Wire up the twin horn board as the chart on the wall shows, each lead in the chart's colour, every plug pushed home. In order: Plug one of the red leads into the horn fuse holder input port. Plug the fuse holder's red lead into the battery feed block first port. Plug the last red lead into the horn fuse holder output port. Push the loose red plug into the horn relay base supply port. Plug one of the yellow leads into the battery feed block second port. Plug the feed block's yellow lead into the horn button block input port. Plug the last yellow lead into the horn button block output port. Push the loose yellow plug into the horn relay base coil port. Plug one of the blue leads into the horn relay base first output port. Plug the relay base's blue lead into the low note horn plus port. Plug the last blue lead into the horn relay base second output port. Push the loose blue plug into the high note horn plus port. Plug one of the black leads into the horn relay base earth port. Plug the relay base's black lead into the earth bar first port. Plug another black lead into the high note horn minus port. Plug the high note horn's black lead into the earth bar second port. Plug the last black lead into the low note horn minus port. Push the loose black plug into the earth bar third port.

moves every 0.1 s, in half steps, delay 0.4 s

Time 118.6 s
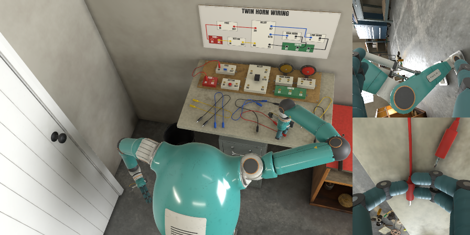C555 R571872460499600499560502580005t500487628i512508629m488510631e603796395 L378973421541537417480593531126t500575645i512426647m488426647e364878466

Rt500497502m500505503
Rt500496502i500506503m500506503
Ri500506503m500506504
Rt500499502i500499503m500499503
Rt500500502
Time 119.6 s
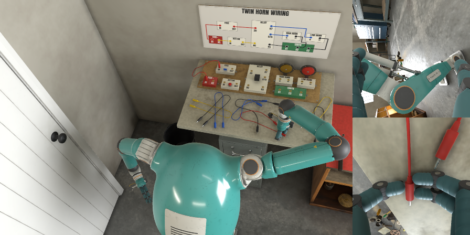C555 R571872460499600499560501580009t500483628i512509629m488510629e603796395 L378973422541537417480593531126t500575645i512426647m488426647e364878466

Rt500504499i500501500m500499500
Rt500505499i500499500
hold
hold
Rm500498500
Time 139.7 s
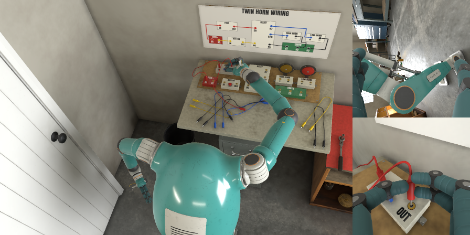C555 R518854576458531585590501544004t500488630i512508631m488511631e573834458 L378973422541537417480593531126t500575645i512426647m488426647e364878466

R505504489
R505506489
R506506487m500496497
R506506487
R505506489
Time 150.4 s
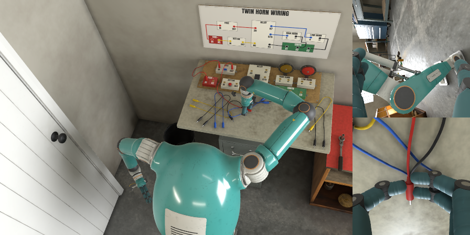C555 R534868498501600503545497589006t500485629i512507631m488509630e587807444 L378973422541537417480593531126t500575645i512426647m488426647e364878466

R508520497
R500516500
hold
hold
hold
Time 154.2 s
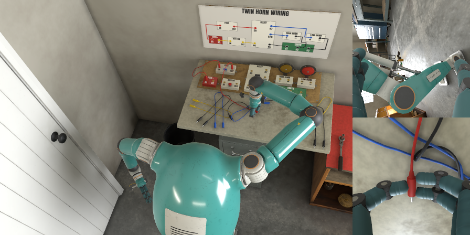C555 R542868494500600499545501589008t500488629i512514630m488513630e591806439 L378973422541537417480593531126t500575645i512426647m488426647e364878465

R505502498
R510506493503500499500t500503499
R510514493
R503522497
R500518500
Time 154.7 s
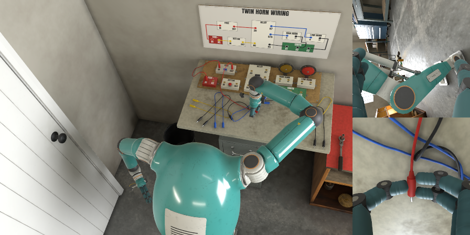C555 R542868494500600499545502589008t500488629i512513630m488512630e591806438 L378973422541537417480593531126t500575645i512426647m488426647e364878465

hold
hold
hold
R500500500t500502499i500498499m500498499
Rt500501500i500499500m500499500
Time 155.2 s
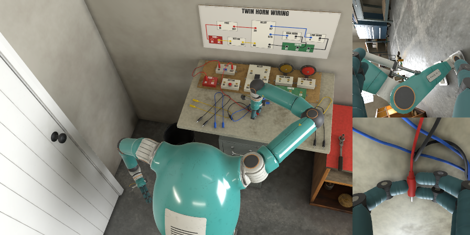C555 R543871494500600500545500589008t500488629i512513630m488512630e592808437 L378973422541537417480593531126t500575645i512426647m488426647e364878465

Rt500499500i500501500m500501500
Rt500497500i500503500m500503500
Rt500496500i500504500m500504500
hold
Rt500497500i500501500
Rm500501500
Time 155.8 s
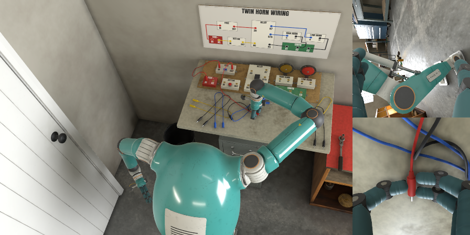C555 R543871494500600500545500589011t500486629i512515630m488514631e592808437 L378973422541537417480593531126t500575645i512426647m488426647e364878465

Rt500498500
hold
hold
hold
R500496500
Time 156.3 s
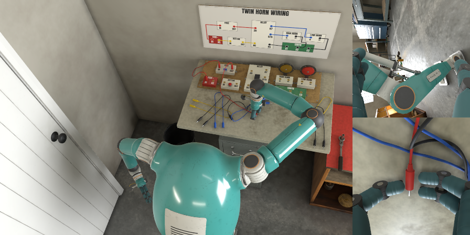C555 R543871494500600500545500589018t500482629i512517630m488517631e592807437 L378973422541537417480593531126t500575645i512426647m488426647e364878465

R500486500
R500474500
R500462500
R502460501
R500476500
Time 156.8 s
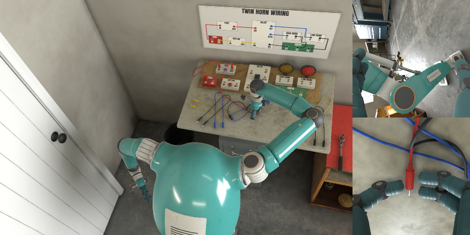C555 R543870494500600500545500589018t500482629i512517630m488517631e592807437 L378973422541537417480593531126t500575645i512426647m488426647e364878465

hold
R500500500
hold
R497504501500502500500
R491516505500508500500
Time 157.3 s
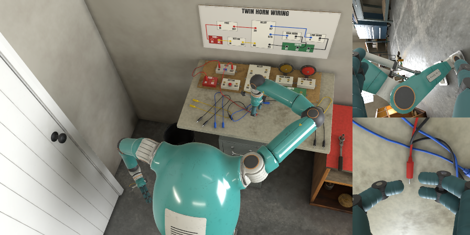C555 R543863493500600500545500589018t500482629i512517630m488517631e592804437 L378973422541537417480593531126t500575645i512426647m488426647e364878465

R486526507500512500500
R483530508500512500500
R484528506500510500500
R489526504
R496524500502502501500
R501518498
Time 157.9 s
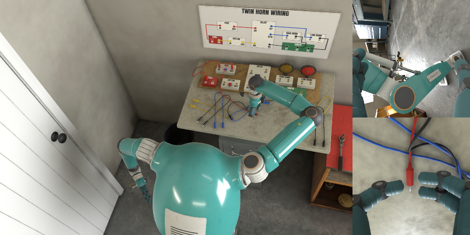C555 R540867495500600500551500586018t500482629i512517630m488517631e591806439 L378973422541537417480593531126t500575645i512426647m488426647e364878465

R502510501
R502508501i500501501
Rm500501501
Rt500500501
hold
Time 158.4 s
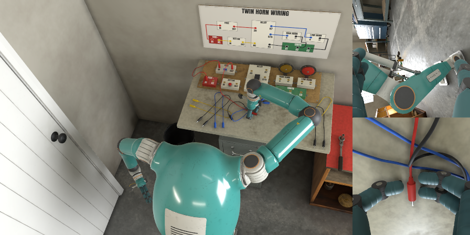C555 R539872495500600500553500585018t500481629i512517630m488517630e591809440 L378973422541537417480593531126t500575645i512426647m488426647e364878465

Rt500505501i500496501m500496501
R500508500
R501510498498500499500i500496501m500496501
R501510498t500503500i500495500m500495500
hold
Rt500498501i500496501m500500501
Rt500498501i500501501
Rt500501500i500500501m500499500
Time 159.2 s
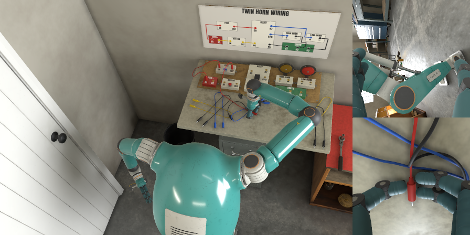C555 R539872495500600500554500584009t500486629i512512630m488513630e590809440 L378973421541537417480593531126t500575645i512426647m488426647e364878465

Rt500503498i500499499m500498499
Rt500503499
Rm500497499
Ri500498500
hold
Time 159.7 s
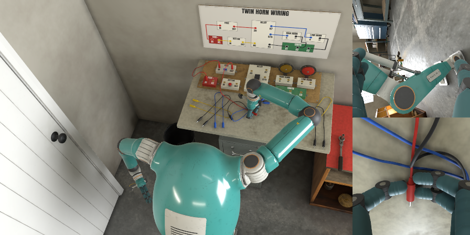C555 R539872495500600500554500584007t500486628i512510630m488511630e590809440 L378973422541537417480593531126t500575645i512426647m488426647e364878465

hold
R501504498
R501498498e500492500
R501488498e496486498
R500474500
R500472500
R500482500
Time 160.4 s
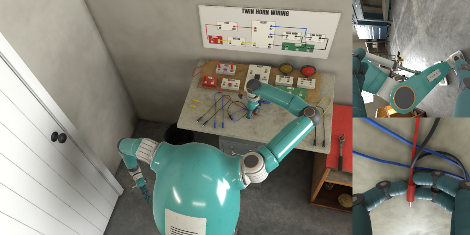C555 R539872495500600500553500584006t500487628i512510629m488511630e590808440 L378973422541537417480593531126t500575645i512426647m488426647e364878465

hold
R500500500
hold
hold
hold
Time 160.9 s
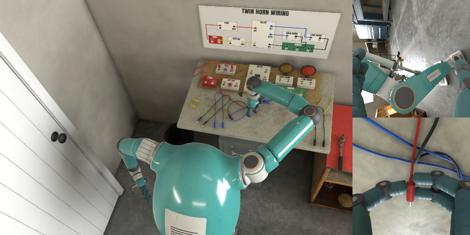C555 R539867495500600500553500585007t500487629i512510630m488511630e590806440 L378973422541537417480593531126t500575645i512426647m488426647e364878466

hold
Re496482498
Re493466497
Re489454495
Re487450494
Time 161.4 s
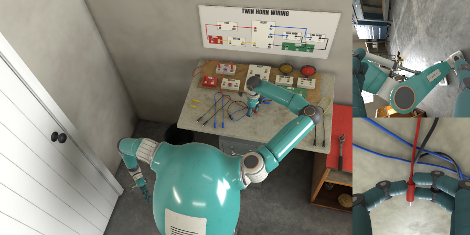C555 R539867495500600500553500585007t500487629i512510630m488511630e590806440 L378973422541537417480593531126t500575645i512426647m488426647e364878466

R500498500e485450495
Re478450499
Re480452496
Re477454498
Re472452499
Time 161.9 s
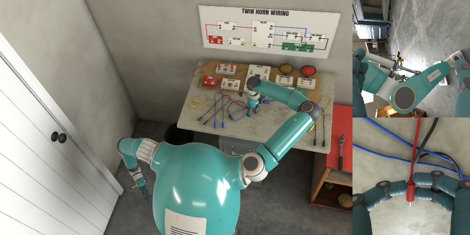C555 R539867495500600500553500585007t500487629i512510630m488511630e587794439 L378973422541537417480593531126t500575645i512426647m488426647e364878466

Re470452500
Re468454499
Re465454500
Re462456501
Re470466500
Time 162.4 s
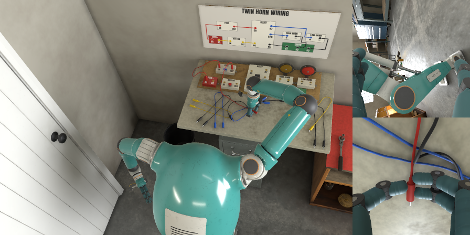C555 R539867495500600500554500584006t500487629i512510630m488511630e580782439 L378973422541537417480593531126t500575645i512426647m488426647e364878466

hold
hold
hold
R499462502t500504498i500497499m500496499e516504488
R499420508499500502500t500506497i500496498m500495498e531512479
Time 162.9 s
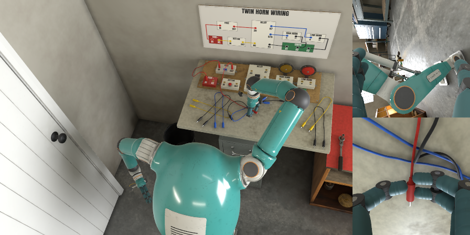C555 R539867495500600500554500584006t500487629i512510630m488511630e572773439 L378973421541537417480593531126t500575645i512426647m488426647e364878466

R499396522500508511500e539524480
R501388533498512519500i500495498m500495498e531526490
R501388546504506526500e515514496
R498392558511494529500e502502501
R495400570524480526500e494500508
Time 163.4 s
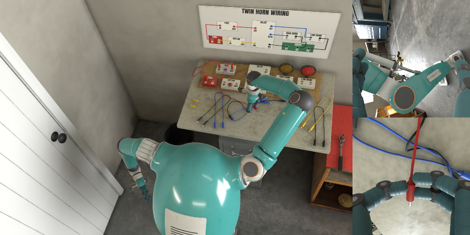C555 R539853497497600500555502583005t500487628i512510630m488510630e578775435 L378973422541537417480593531126t500575645i512426647m488426647e364878466

R492410582535472520500e489502515
R493422591543470512500e485502520
R493432595546476505500
R490440603546486500500
R487452608544496500500
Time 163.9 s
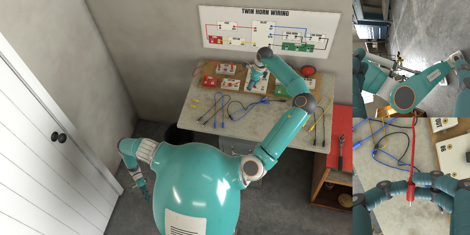C555 R537825514474596513546500589005t500487629i512509630m488510630e579777436 L378973421541537417480593531126t500575645i512426647m488426647e364878466

R489464615544506500500
R490476618545512502500e470508533
R496500614548510499500
R503522606551506494500
R516556583552498490500
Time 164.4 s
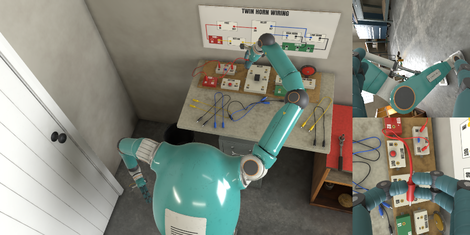C555 R535810543469583547537465586005t500487629i512509630m488510630e572779445 L378973422541537417480593531126t500575645i512426647m488426647e364878466

R526582555551494488500
R529586524538498497500e537528486
R523580503524506510500
R521572496516510518500
R516566494509512528500
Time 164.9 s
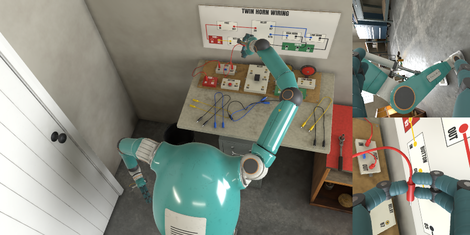C555 R537818568474556579536429561005t500487629i512509630m488510630e573787450 L378973422541537417480593531126t500575645i512426647m488426647e364878466

R514554493500516539500e463464510
R512542492498520545500e474480510
R513544495494524554500e506518507
R515550496492526562500e526544505
R512548497489526565500
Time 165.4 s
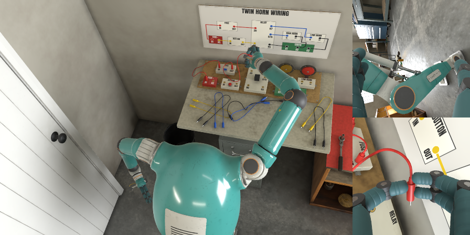C555 R543837568473539588559434547005t500487629i512509630m488510630e572784449 L378973422541537417480593531126t500575645i512426647m488426647e364878466

R508542497485524563500
R502528501486518553500
R502520501489514539500
R500510500495508522500
hold
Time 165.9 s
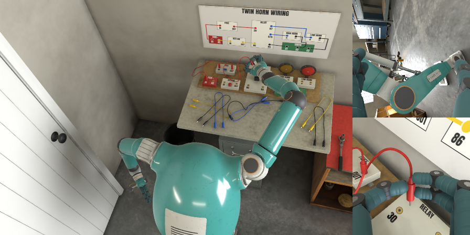C555 R546847567473533591591477535005t500487629i512509630m488510630e576793450 L378973422541537417480593531126t500575645i512426647m488426647e364878466

R500502500
hold
hold
R499506502499502502500t500505498i500496498
R501514503498502504500
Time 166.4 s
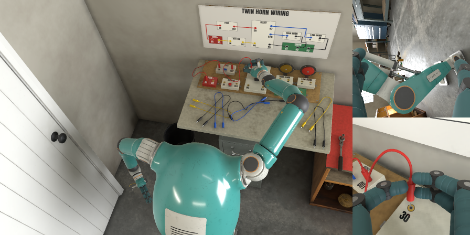C555 R546850567473532591595497530005t500487629i512509630m488510630e578797450 L378973422541537417480593531126t500575645i512426647m488426647e364878466

R501516503498500504500t500504498i500497498m500496498
R501514503i500497499
R500512504t500504498
R498510504
R499508497
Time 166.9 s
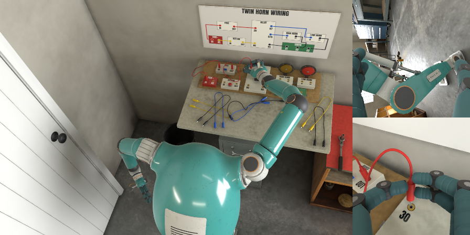C555 R546853568473533591596499529005t500487629i512509630m488510630e579799451 L378973422541537417480593531126t500575645i512426647m488426647e364878466

R501504492
R503504488
R503504488m500496498
R501504487
R503504488
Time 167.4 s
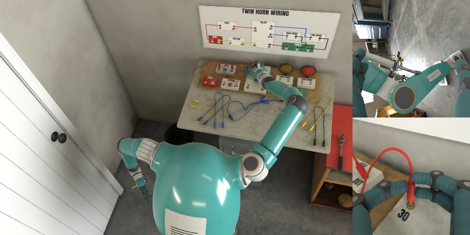C555 R546854568473533591596499529005t500487629i512509630m488511631e579801451 L378973422541537417480593531126t500575645i512426647m488426647e364878466

R502504490
R502504490
R501504492
hold
hold
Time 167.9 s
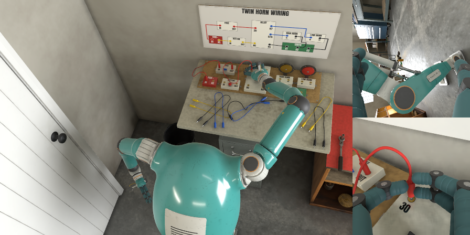C555 R546855565473532591596499529005t500487629i512509630m488510631e580799449 L378973422541537417480593531126t500575645i512426647m488426647e364878466

R501510498497500501500
R502516501t500507496i500495497m500493496
R502522501497500501500t500512493i500491495m500489494
R501524498t500515490i500488493m500486492
R501526498
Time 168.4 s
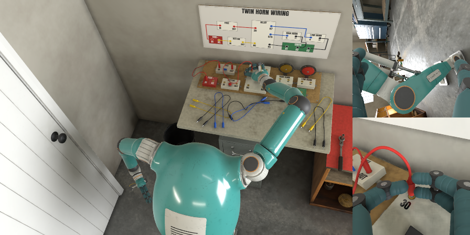C555 R547855564473532591596499529005t500487629i512509630m488511631e580799449 L378973422541537417480593531126t500575645i512426647m488426647e364878466

R501530498496500500500t500515490
R502536496494500499500
R502536496t500516490
R502534496
R502530496
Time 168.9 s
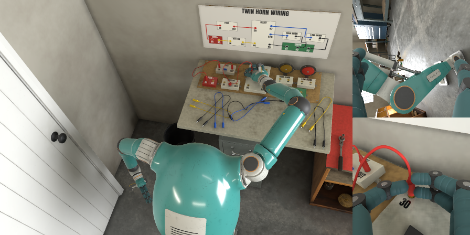C555 R547857565473532591596500529004t500488629i512507629m488510631e580801449 L378973421541537417480593531126t500575645i512426647m488426647e364878466

R502518496
R501506498498500499500
R501504498
hold
hold
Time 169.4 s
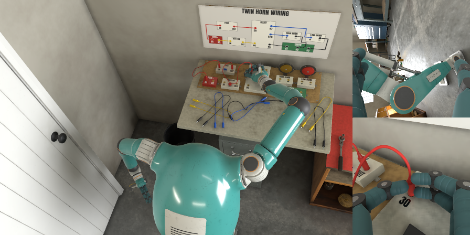C555 R547857565473533590596500529004t500488629i512508629m488510631e580801449 L378973421541537417480593531126t500575645i512426647m488426647e364878466

Rt500514490i500490494m500487492
Rt500506495i500498498m500495496
Rt500497499i500506500m500504498
Rt500493501i500510501m500507499
Rt500492501i500510502m500508500
Rt500495501m500505501
Ri500502501
R500498500
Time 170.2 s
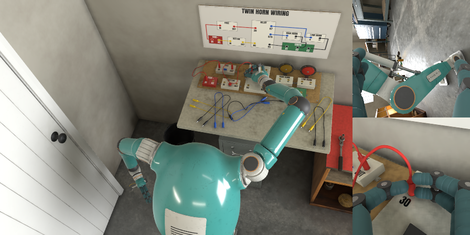C555 R547857564473533591596500529010t500486629i512512629m488513630e580801449 L378973422541537417480593531126t500575645i512426647m488426647e364878466

Rt500501500m500499500
hold
hold
hold
R501496498
R502488495
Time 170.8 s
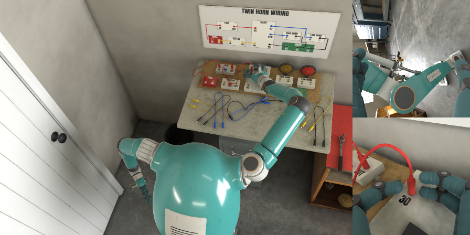C555 R547858564473533590596500529019t500482630i512518631m488517631e580801449 L378973422541537417480593531126t500575645i512426647m488426647e364878466

R504478486
R505468478
R520464465494500504500
R541466450487502510500
R565472437478504516500
R581480424465506524500
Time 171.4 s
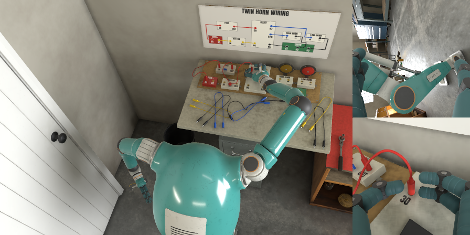C555 R548853562473533591596500528019t500482630i512518631m488517631e581796446 L378973422541537417480593531126t500575645i512426647m488426647e364878466

R587488416457506529500
R589492412454504530500
R585496411455504528500
R579500410454504526500
R573504408452504520500
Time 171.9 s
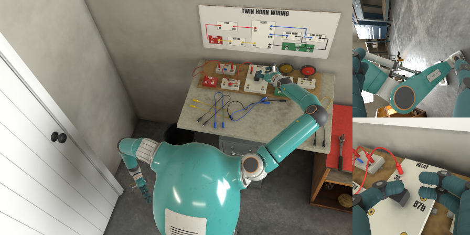C555 R565847544470549582595523522019t500482630i512518631m488517631e595795426 L378973422541537417480593531126t500575645i512426647m488426647e364878466

R570508404450504515500
R566512400448508510500e501484474
R558514399446512504500
R548516401449516497500
R541520407450520489500
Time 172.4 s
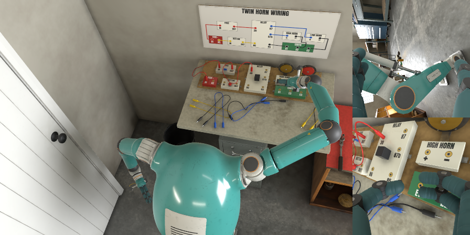C555 R586848519459572557588548502019t500482630i512518631m488517631e601797412 L378973422541537417480593531126t500575645i512426647m488426647e364878466

R530522413453524484500
R520522419455528478500
R514522429459530473500
R508522438463530471500e503504488
R502524446468532468500
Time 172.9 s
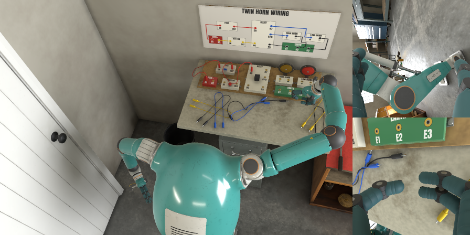C555 R598853492469592526586538467019t500482630i512518631m488517631e601794404 L378973422541537417480593531126t500575645i512426647m488426647e364878466

R499526454471536467500
R496522465476532470500
R493524475482526477500
R496520485489516486500
hold
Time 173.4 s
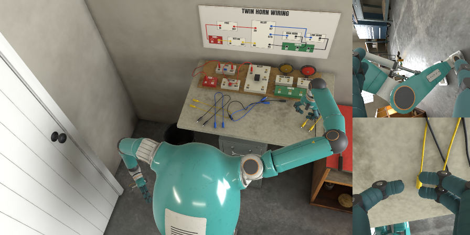C555 R601859475498600499577501436019t500482630i512518631m488517631e602793401 L378973422541537417480593531126t500575645i512426647m488426647e364878466

hold
R500500500500500500500
hold
hold
R499520502500492500500
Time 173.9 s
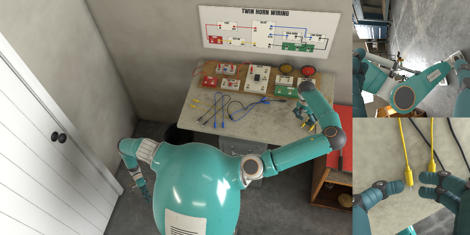C555 R600863471509599489567486427019t500482630i512518631m488517631e601793404 L378973422541537417480593531126t500575645i512426647m488426647e364878466

R500538504500486500500
R501540503500490500500
R502530501
R500518500
R500512500
Rt500499500
R501506498
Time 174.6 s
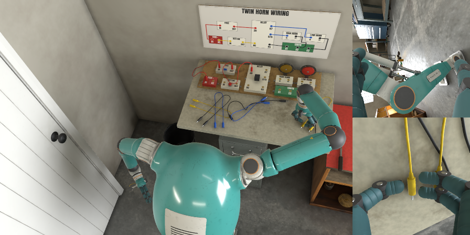C555 R600871472510599490571486432019t500482630i512518631m488517631e601794405 L378973422541537417480593531126t500575645i512426647m488426647e364878466

hold
Rt500497502
Rt500502502i500496500m500496500
Rt500503502i500495500m500495500
R501506498i500495500m500495500
Rt500503501i500495500m500498500
Ri500495500m500501500
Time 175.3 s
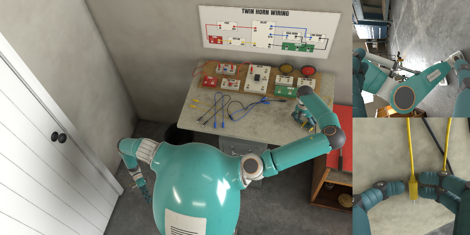C555 R600872472510599491572486431017t500483628i512518631m488517631e601795405 L378973422541537417480593531126t500575645i512426647m488426647e364878466

Rt500502501i500495500
Rt500498501i500499499m500499500
Rt500499500i500499498m500497499
Rt500501500i500498498m500496499
Rt500501500m500498499
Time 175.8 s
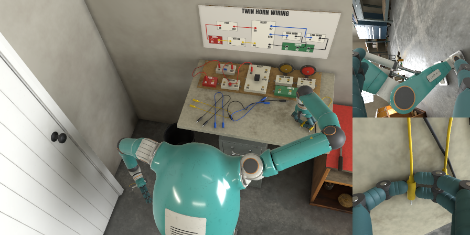C555 R600872472510599491572486432007t500487628i512511631m488513631e601795405 L378973422541537417480593531126t500575645i512426647m488426647e364878466

Rm500498499
hold
R501504498500500500500
R499504502506500507500
R497504503512500512500
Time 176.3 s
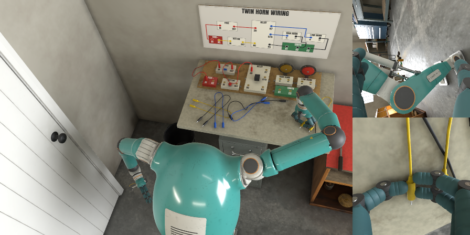C555 R600872472510599491572486432006t500487627i512510630m488512630e601795405 L378973422541537417480593531126t500575645i512426647m488426647e364878466

R494504504513500515500
R493506506513500515500
R496506505
hold
R499498502
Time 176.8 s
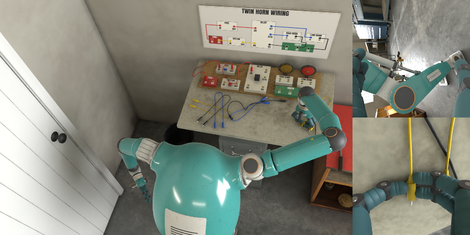C555 R600872473504600496572494431006t500487627i512510630m488512630e602796402 L378973422541537417480593531126t500575645i512426647m488426647e364878466

R499488502
R499476502
R500470500t500502499i500497499m500498499
R500480500
hold
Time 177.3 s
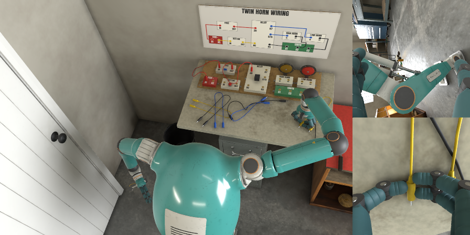C555 R599872473499600501572501431007t500487628i512510630m488511630e603796400 L378973422541537417480593531126t500575645i512426647m488426647e364878466

Rm500497499
hold
R499496502502500501500t500504499i500497499m500497499
R497480503507494503500t500508496i500494497m500494497
R495464507513488506500t500512493i500490494m500490495
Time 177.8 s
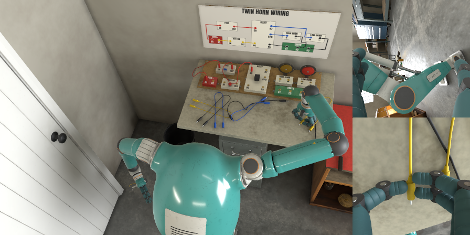C555 R599867473499600501572501431006t500487628i512509630m488511630e603796399 L378973422541537417480593531126t500575645i512426647m488426647e364878466

R496462505522478510500t500512493i500489494m500489495
R498470504534468513500t500512493m500489494
R500474504540462513500i500489494
R500472504545460513500m500489494
R499472506545462511500
